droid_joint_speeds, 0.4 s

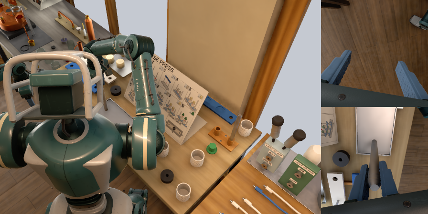R joints 124 -6 -137 80 142 -58 173, 475 24 202, 0 0 -100, -88 48 0, 18. L joints 96 68 -104 108 90 -82 -33, 422 338 153, -1 0 -100, -95 -31 1, 76. Torso joints 403. Base. Camera -454 -267 1213, 62 1 -78, 2 -100 0

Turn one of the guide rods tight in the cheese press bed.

[-0.04, 0.05, 0.07, 0.01, -0.10, -0.03, -0.16, 1.00, 0.00, 0.00, 0.00, 0.00, 0.00, 0.00, 0.00, 0.31, 0.000, 0.000, 0.000, 0.000]
